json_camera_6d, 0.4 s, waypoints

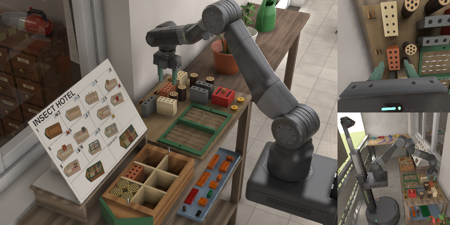R -6 -138 2008, 0 82 58, 87 28 -40, 54. Base. Camera 1995, 0 -82 -58
{"arm": {"position": [-0.006, -0.138, 2.008], "rotation": [0.486, -0.507, 0.712, 0.874, 0.281, -0.396], "gripper": 0.054}, "base": [0.000, 0.000, 0.000]}

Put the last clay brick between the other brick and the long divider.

{"arm": {"position": [-0.006, -0.112, 2.026], "rotation": [0.486, -0.506, 0.713, 0.874, 0.280, -0.397], "gripper": 0.054}, "base": [0.000, 0.000, 0.000]}
